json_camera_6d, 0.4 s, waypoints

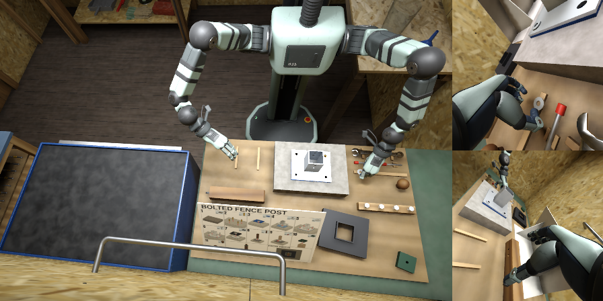R -2 -5 1007, 30 51 81, 76 39 -52, 81, tips 13 -10 103, 18 89 104, 3 90 105, -11 90 102. L 580 87 1097, 9 38 92, 48 -83 30, 23, tips 13 -15 91, 13 -63 92, 5 -37 62, -9 -34 55. Base. Camera 1136, -9 -38 -92
{"right": {"position": [-0.002, -0.005, 1.007], "rotation": [0.581, -0.767, 0.272, 0.759, 0.389, -0.523], "gripper": 0.081, "thumb": [0.013, -0.010, 0.103], "index": [0.018, 0.089, 0.104], "middle": [0.003, 0.090, 0.105], "ring": [-0.011, 0.090, 0.102]}, "left": {"position": [0.580, 0.087, 1.097], "rotation": [-0.874, -0.411, 0.258, 0.477, -0.827, 0.297], "gripper": 0.023, "thumb": [0.013, -0.015, 0.091], "index": [0.013, -0.063, 0.092], "middle": [0.005, -0.037, 0.062], "ring": [-0.009, -0.034, 0.055]}, "base": [0.000, 0.000, 0.000]}

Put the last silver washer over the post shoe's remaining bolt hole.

{"right": {"position": [-0.002, -0.005, 1.007], "rotation": [0.581, -0.767, 0.272, 0.758, 0.389, -0.523], "gripper": 0.081, "thumb": [0.013, -0.010, 0.103], "index": [0.018, 0.089, 0.104], "middle": [0.003, 0.090, 0.105], "ring": [-0.011, 0.090, 0.102]}, "left": {"position": [0.582, 0.096, 1.119], "rotation": [-0.875, -0.411, 0.257, 0.477, -0.826, 0.300], "gripper": 0.023, "thumb": [0.013, -0.015, 0.091], "index": [0.013, -0.063, 0.091], "middle": [0.005, -0.037, 0.062], "ring": [-0.009, -0.034, 0.055]}, "base": [0.000, 0.000, 0.000]}
